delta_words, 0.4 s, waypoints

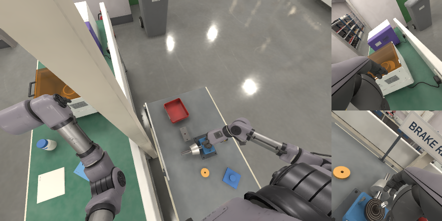R 277 823 148, -3 100 -1, -94 -3 -33, 61, tips 15 9 125, 24 85 126, 5 85 125, -11 40 66, -27 38 59. L -409 517 221, 0 100 0, 50 0 -87, 96, tips 15 12 123, 26 -105 124, 5 -106 125, -16 -106 122, -40 -102 103. Base. Head -30 66. Camera 945, 0 91 41, 100 0 0

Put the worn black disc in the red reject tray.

R left 1 down 39 tipaway 0 close 1t500500500i500500500m500500500r500501499l500500500 L right 0 B500500500 E500500
